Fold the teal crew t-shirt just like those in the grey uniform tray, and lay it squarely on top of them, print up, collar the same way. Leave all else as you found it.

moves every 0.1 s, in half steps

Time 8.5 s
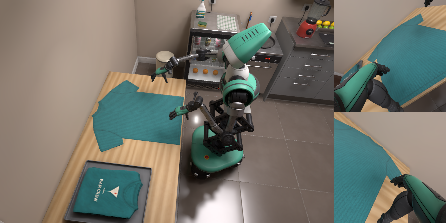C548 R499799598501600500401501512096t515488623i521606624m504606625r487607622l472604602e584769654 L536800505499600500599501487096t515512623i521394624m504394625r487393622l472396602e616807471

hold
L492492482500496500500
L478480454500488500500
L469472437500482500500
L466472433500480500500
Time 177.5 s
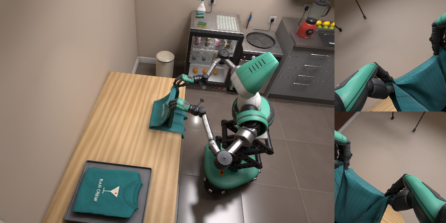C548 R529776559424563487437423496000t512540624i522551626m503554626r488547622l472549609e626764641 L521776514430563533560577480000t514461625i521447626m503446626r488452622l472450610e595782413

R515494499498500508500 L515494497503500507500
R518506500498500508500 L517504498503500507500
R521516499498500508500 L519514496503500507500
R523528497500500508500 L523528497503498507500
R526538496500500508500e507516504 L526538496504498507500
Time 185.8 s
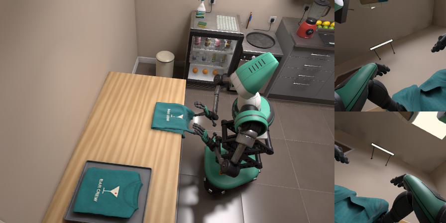C548 R572835554401493487506400506096t515487622i521605624m504606625r488607622l473602604e631814626 L566835508408493538496600507096t515513623i521394624m504394625r487393621l472396603e616819420

R504506501499502506500e512512493 L504506499503500505500
R504506499501502506500e510512494 L504506499503500505500
R504506499501500504500e510512494 L504506499501498506500
R502506499499500504500e510512494 L504506501501498506500
R502506500499500506500e508512494 L504506501503500505500
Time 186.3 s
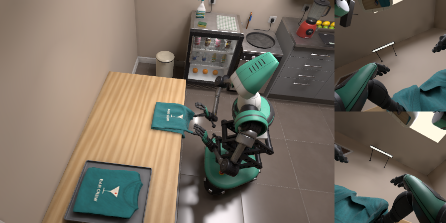C548 R573837554401488488511401507096t515487622i521605624m504606625r488607622l472602604e634818624 L567837508408487537490599509096t515513623i521394624m504394625r487393621l472396603e616821423

Re505508495
R502500500
hold
hold
R500500500
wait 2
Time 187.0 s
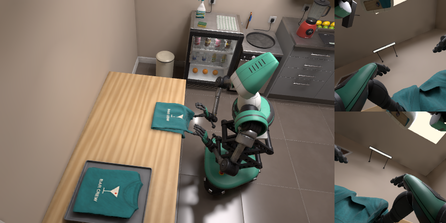C548 R573837554402486488513401507096t515487622i521605624m504606625r488607622l472602603e635819624 L567837508408486537489599510096t515513623i521394624m504394625r487393621l472396603e616822423

hold
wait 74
R500502500500500502500 L500500500500500502500
R498508500498500508500 L498508500503500507500
R498516500499500512500e501520478 L498518500506500512500
R498522500499502514500e504526472 L498522501507498516500
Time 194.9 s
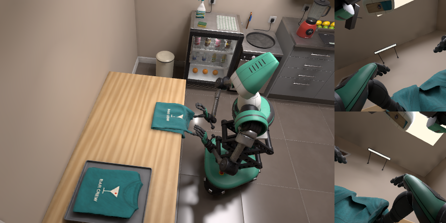C548 R573839554403481488518402507096t515487622i521605624m504606625r488607622l472603603e635821621 L567839508409481537485598512096t515513623i521394624m504394625r487393621l472396603e616823426

R498522500498502516500e503526470 L498520501507498516500
R494520501496500516500e501524469 L496518501505498515500
R491518502496500516500e499522469 L492518500505500513500
R492516500498502516500e499522469 L491518502507500514500e503520533
R492516500499502514500e499520469 L489516502505498513500e506522534
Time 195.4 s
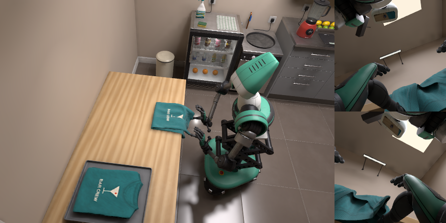C548 R572844554407466489533406509096t515487622i521605624m504606625r488607622l472603603e635827613 L565844508412466534471594518096t515513623i521394624m504394625r487393621l472396603e615829435

R483512502500500510500e496516472 L485510503504498511500e503516530
R477506503498500508500e495510476 L477506503502500509500e500510525
R472504504499500506500e495510478 L472504504503500507500e499510524
R473504502499500506500e495510478 L472504504503500505500e497508524
R470502503e498510481 L472502504e493504521
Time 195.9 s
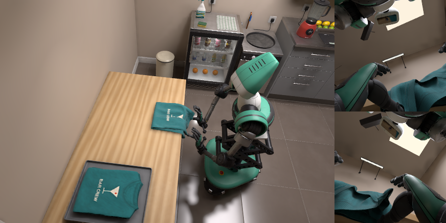C548 R566846555410458490541409510096t515487622i521605624m504606625r488607622l472603603e633831606 L559846509415458533463591520096t515513623i521394624m504394625r487393621l472396603e615832442

R468500505e502508484 L469500503
R469500503 L468500505
R470500503 L470500505
R477498503 L477498503
R483498502 L484498500
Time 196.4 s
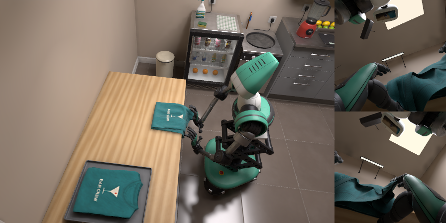C548 R558846556410458490541410511096t515487622i521605624m504606625r488607622l472603603e632832602 L551846510415458533463591521096t515513623i521394624m504394625r487393621l472396603e612832446

R487498501 L487498501
R487498501 L487498501
L491498502
hold
hold
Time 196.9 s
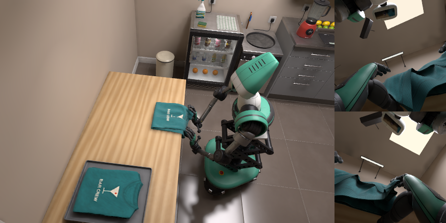C548 R555846556410458490541409510096t515487622i521605624m504606625r488607622l472603603e630831602 L549846511415458533463591521096t515513623i521394624m504394625r487393621l472396603e611832448

hold
hold
hold
hold
hold
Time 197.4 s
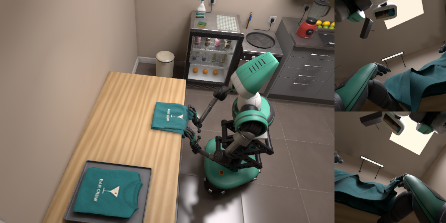C548 R555846556410458490541409511096t515487622i521605624m504606625r488607622l472603603e630831602 L549846511415458533463591521096t515513623i521394624m504394625r487393621l472396603e611832448

hold
hold
hold
hold
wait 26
Rt500502501i500499500m500499500r500499500l500499501 Lt500497501i500502501m500501500r500501500l500501500
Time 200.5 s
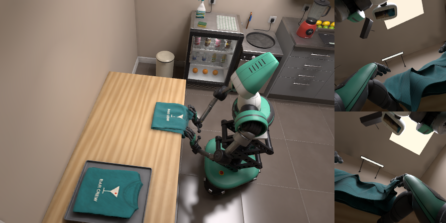C548 R555846556410458490541409510096t515487622i521605624m504606625r488607622l472603603e630831602 L549846511415458533463591521096t515513623i521394624m504394625r487393621l472396603e611832448

R500496500t500512502i500495501m500495500r500495500l500496502 L504498499t500490501i500509501m500505500r500506500l501504502
R502494500t500511502i500495501 L506496499i500508501m500505500l500504502
R502494500500500498500m500495500r500495500l500498501 L506494499i500505500m500505500r500506500l500505503
R502494500t500505500m500495500r500496500 L506494499499500498500t499494500i500504500m500505500r500506500l500505502
R502494500m500495500r500495500 L506494499t499493500i500505500m500505500r500506500l500505502
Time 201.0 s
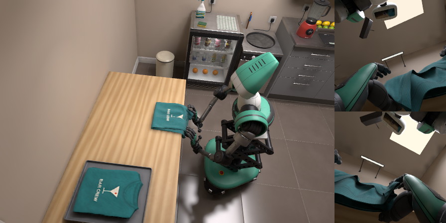C548 R555844556409459490540409510082t516500625i521595627m504599625r488599622l472600605e631831603 L550844511415459533464591520082t515501624i521405625m504401625r487403621l473406607e612832446

R502494499500500498500t500504500m500495500r500495500 L507494497t500493500i500505500m500505500r500506500l500502501
R504492499t499505500m500495500r500495500 L506492499499500498500t500494500i500504500m500505500r500506500l500505502
R506492499501500496500i500508498m500495500r500495500 L508492500t500494500i500505500m500505500r500506500l500508501
R508492500501500496500t500504500m500495500r500495500 L509492498499500496500t500494500i500505500m500505500r500506500l500504501
R508492500501500496500t500504500m500495500r500495500 L508492500499500496500t500495500i500505500m500505500r500506500l500504500
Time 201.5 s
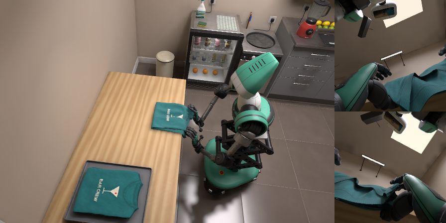C548 R557843556408462490537408510076t515506625i521602625m504591625r488591622l472600605e633830606 L552843510414462533467592519065t515491624i521413625m504409625r487412621l473413609e613831442

R508492500501500496500m500495500r500495500 L506492499499500496500t500495500i500505500m500505500r500506500l500504500
R506492499501500496500t500504500m500495500r500495500l500503499 L507492497499500496500t500495500i500505500m500505500r500505500
R506492499501498496500m500495500r499495500 L507492497497502495500i500505500m500505500r500505500l500504500
R506490499501498496500t500503500m500495500r499495500 L506490499t500496500i500505500m500505500r500505500l500504500
R506490499501500496500t500503500m500495500r500495500 L506490499499500498500t500496500i500505500m500505500r500505500l500504500
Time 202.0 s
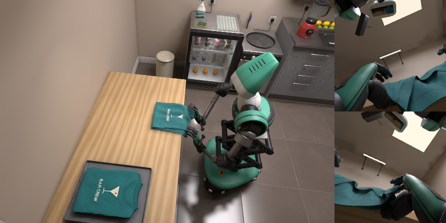C548 R559841556407466489533406509068t515510625i521603625m504583625r487584622l472601604e635829611 L554841510413466534470594518051t515485624i521421625m504417625r487421621l473421609e614829437

R504490499501500496500t500503500m500495500r500495500 L506492499499500496500t500496500i500505500m500505500r500505500l500504500
R506490499501500496500t500503500m500495500r500495500 L504492499499500496500t500497500i500505500m500505500r500505500l500504500
R506492499501500496500t500503500m500495500r500495500 L504490499499500496500t500497500i500505500m500505500r500505500l500504500
R502494500501500494500m500495500r500495500 L504492499497500495500t500497500i500505500m500505500r500505500l500504500
R500492500499500494500t500502500m500495500r500495500 L502494500497500495500t500496500i500505500m500505500r500504500l500504500
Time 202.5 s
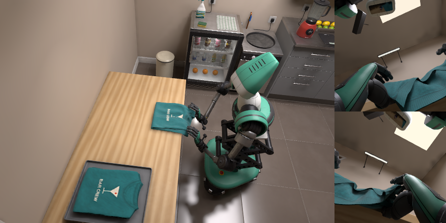C548 R559839556405470489529405509061t515514625i521603625m504576625r487576622l472601604e636827614 L555839510411470535474595516039t515480624i521428625m504425625r487428621l473427609e615828433

R500492500499500494500t500502500m500495500r500495500 L500494500497500495500i500505500m500505500r500504500l500504500
R500494500501500494500t500503500m500495500r500495500 L498492500497500493500t500496500i500505500m500505500r500504500l500504500
R500494500501500494500m500495500r500495500 L498492500499502494500t500496500i500505500m500505500r500504500l500505500
R498494501501500494500t500503500m500495500r500495500 L500494500499502496500t500496500i500505500m500505500r500504500l500505500
R498492501501500496500t500503500m500495500r500495500 L498494500497500495500t500496500i500505500m500505500r500504500l500505500
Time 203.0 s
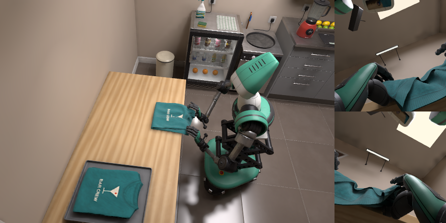C548 R559837556404476489523403508054t515517625i521603625m504568625r488568622l472601604e638826617 L554837510410476536480597514026t515475624i521436626m504433625r487434621l472434609e615826430

R498494501501500496500m500495500r500495500 L498494500497500495500t500496500i500506500m500505500r500504500l500506500
R498494500501498496500t500503500m500495500r500495500 L498494501499500496500t500496500i500506500m500505500r500504500l500506500
R498494500501498496500t500503500m500495500r500495500 L498494501499500496500t500495500i500506500m500505500r500504500l500506500
R498494501501500496500m500495500r500495500 L496494499t499495500i500506500m500505500r500504500l500506500
R498496501499500496500t499504500m500495500r500495500 L496496499499500498500t499495500i500507500m500505500r500504500l500506500
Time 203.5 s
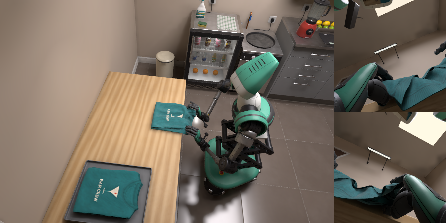C548 R558836556403480488519402507047t516520625i521603625m504561626r488560622l472601604e638824619 L554836510409480536483598512013t515470625i521444626m504440625r487441621l472443610e615825428

R498496500499500496500m500494500r500495500 L498496500499500498500t500495500i500507499m500505500r500504500l500506500
Rt500504500m500494500r500495500 L500496500499500498500t500494500i500508498m500505500r500505500l500506500
R498498500t500504500m500494500r500495500 L498498500t500493500m500505500r500505500l500505500
Rt500505500m500494500r500495500 Lt500492499m500506499r500505500
R498498501500500498500t500505500m500493499r500495500 L498498501500500498500t500497499i500503499m500506499r500505500
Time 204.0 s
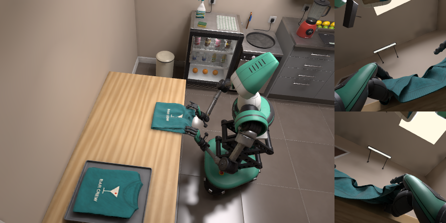C548 R558836556402481488518402508039t515524625i521603625m504553627r488553622l472601604e638824619 L553836510409482536485598512006t515467626i521447626m504446626r487448621l472451610e615825427

Rt500506500m500493499r500494500 Lm500507499r500505500
R498498500t500506499r500495500 L500498500m500507499r500505500
R498498500t500507499 L498498500t500486497i499507498m500502498r500503500
Rt500508499 Lt502472491i498514495m501505496
Rt501515496i500494502m500494497r500522500l500499501 Lt504460482i498521490m501509494
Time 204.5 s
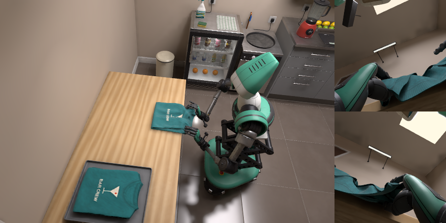C548 R557835556402482488517402508035t515527625i521603625m504551627r488548622l472601604e638824620 L553836510409482536486598512004t515466625i520447626m504448626r487453622l472451610e615824427

Rt502528490i500486503m501490494r500523500l500498501 Lt504459480i498523489m501511494
Rt504537483i500480503m501486492 Li499524489m501512494
Ri500484502r500506499
R500500500500500498500t501526487m500483491
Ri500496500
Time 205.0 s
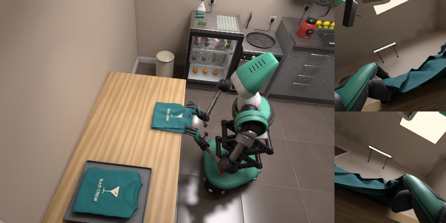C548 R557836556402483488516402507008t521545620i521582629m505555629r488569621l472599605e639824620 L553836510409482536485598512003t516465625i520447626m506447626r487453622l472451610e615824427

Rt499519490m500481490
Rr500499500
Ri500498500
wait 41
R502498500t497516492m501482491
R504496499t496505498m500493495r500503501l500497501
R504496499t494482504i500500498m499510498r500510501l500491503
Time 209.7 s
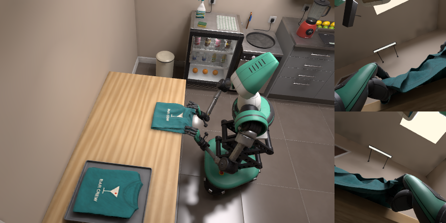C548 R558835556402483488516402507006t522547619i521581628m504556629r488570622l472597606e639823620 L553836510409482536486598512003t516465625i520447626m506447626r487453622l472451610e615824427

R504496499t493466505i500503497m500527498r500512500l500488504
R504496501t493463504i500502497m501526497r500511499
R504496501t496473501l500495501
R504496499t499490500
R504496499t500499500
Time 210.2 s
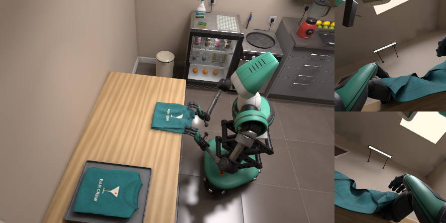C548 R559834556402483488516402507060t514508624i521583625m504583625r488583621l472586609e639823621 L553836510409482536485598512003t516465625i520447626m506447626r487453622l472451610e615824427

R504496499t501503500
R504496499
R501498494
R500498492
R498498489
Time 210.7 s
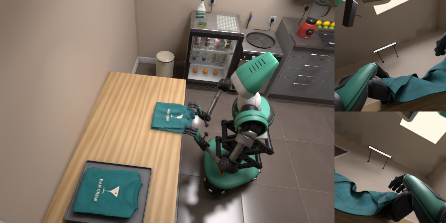C548 R559834554402483488516402507058t515510624i521583625m504583625r488583621l472586609e639823621 L553836510409482536485598512003t516465625i520447626m506447626r487453622l472451610e615824427

R499498487
R499500487
R498500489
R498500489
R499498487
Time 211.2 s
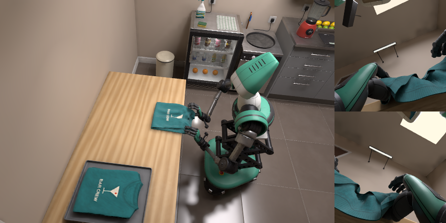C548 R559834551402483488516402507058t515510624i521583625m504583625r488583621l472586609e639824619 L553836510409482536485598512003t516465625i520447626m506447626r487453622l472451610e615824427

R499498487
R500498490
R499500494
hold
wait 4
Rt500503500i500497500m500498500r500498500l500497500
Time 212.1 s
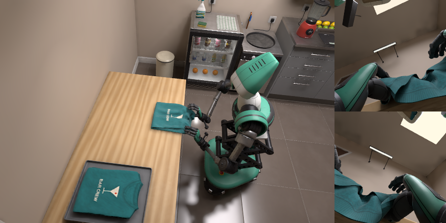C548 R558834549402483488516402507058t515510624i521583625m504583625r488583621l472585609e638825618 L553836510409482536485598512003t516465625i520447626m506447626r487453622l472451610e615824427

Rt500506500i500495500m500495500r500495500l500494500
hold
Rt500505500i500495500m500495500r500495500l500495500
Rt500504500i500495500m500495500r500495500l500494500
Rt500504500m500495500l500494500
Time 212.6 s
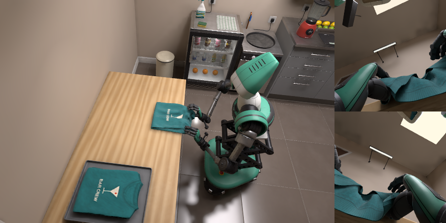C548 R558834549402483488516402507043t515517624i521575625m504575625r488575621l472576609e638825618 L553836510409482536485598512003t516465625i520447626m506447626r487453622l472451610e615824427

Rt500504500i500496500m500496500r500496500l500494500
Rt500504500i500496500m500496500r500496500l501494500
Rt500504500i500496500m500496500r500496500l501495500
Rt500504500i500496500m500496500r500496500l500495500
Rt500504500i500496500m500496500r500496500l500495500
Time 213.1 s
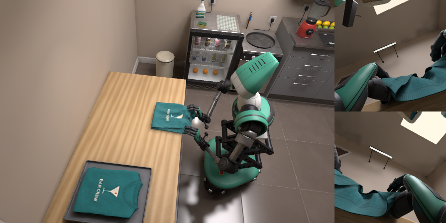C548 R558834549402483488516402507031t515522624i521569625m504569625r488569621l472568609e638825618 L553836510409482536485598512003t516465625i520447626m506447626r487453622l472451610e615824427

Rt500504500i500496500m500496500r500496500l500495500
Rt500504500i501496500m500496500r500496500l500495500
Rt500504500i501496500m500496500r500496500l500495500
Rt500504500i500496500m500496500r500496500l500495500
Rt500504500i500496500m500496500r500496500l500495500
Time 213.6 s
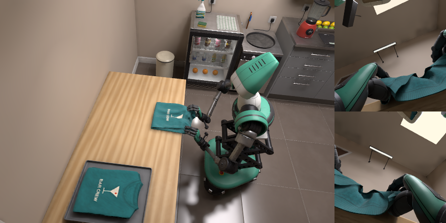C548 R558834549402483488516402507020t515527624i521563625m504563625r488563621l472560609e638825618 L553836510409482536485598512003t516465625i520447626m506447626r487453622l472451610e615824427

Rt500505500i500496500m500496500r500496500l500495500
Rt500505500i500495500m500495500r500496500l500495500
Rt500505500i500495500m500495500r500496500l500495500
Rt499506500i500495500m500495500r500496500l501495500
Rt499506500i500495500m500495500r500495500l501495500
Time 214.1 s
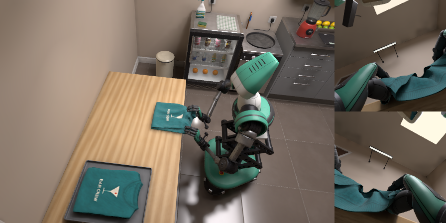C548 R558834549402483488516402507010t515532625i521557626m504557626r488557622l472552609e638825618 L553836510409482536485598512003t516465625i520447626m506447626r487453622l472451610e615824427

Rt500507500i500494500m500494500r500495500
Rt500504499i500493499m500494499r500495500
Ri500492498m500493499r500495500
Ri499492498m500492499r500494500
R500500500t500508498i499495499m500495499r500494499
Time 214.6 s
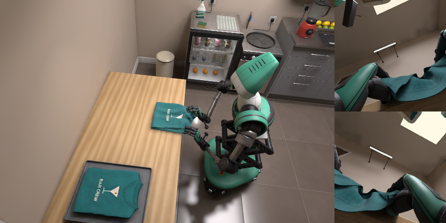C548 R558834549402483488516402507008t515528626i521551626m504551627r487550622l473549609e638825618 L553836510409482536485598512003t516465625i520447626m506447626r487453622l472451610e615824427

Rt501522494i499492497m500496497
Rt503536487i498485493m501493495
Rt505546479i498480490m501489493
hold
R500500500t506545479
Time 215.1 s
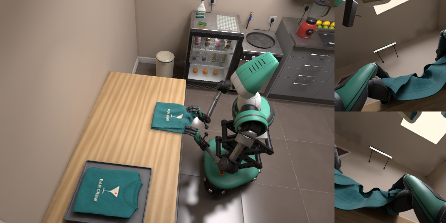C548 R558834549402483488516402507005t514531626i520551626m503552626r487549622l473549609e638825618 L553836510409482536485598512003t516465625i520447626m506447626r487453622l472451610e615824427

R500502500t506544479i499478490
hold
hold
R500502500m502488494r502494497
hold
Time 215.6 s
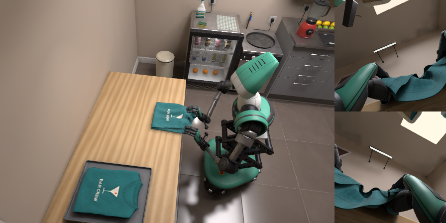C548 R558834549402483488516402507004t515532626i521551626m502551626r487549622l473549609e638825617 L553836510409482536485598512003t516465625i520447626m506447626r487453622l472451610e615824427

hold
R498500501
hold
hold
R500500500
R498500501
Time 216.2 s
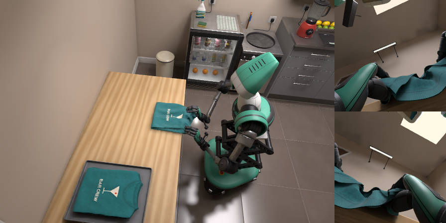C548 R558835550402483488516402507004t515532626i521551626m501551626r488549622l473549609e638825617 L553836510409482536485598512003t516465625i520447626m506447626r487453622l472451610e615824427

hold
R498500501
hold
R500502500
R500502500
Rt505544478
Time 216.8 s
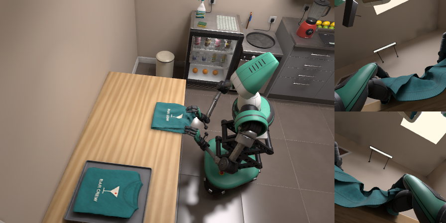C548 R557835550402483488516402507004t515532626i521551626m501551626r488549622l473549609e638826617 L553836510409482536485598512003t516465625i520447626m506447626r487453622l472451610e615824427

R498500501
hold
hold
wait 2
R499498504
R498498508
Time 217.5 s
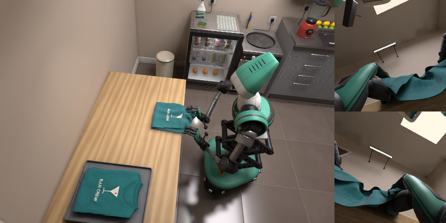C548 R557835551402483488516402507004t515532626i521551626m501551626r488549622l473549609e638825617 L553836510409482536485598512003t516465625i520447626m506447626r487453622l472451610e615824427

R500498508
R500498508
R500498510
R500498510
R501498506
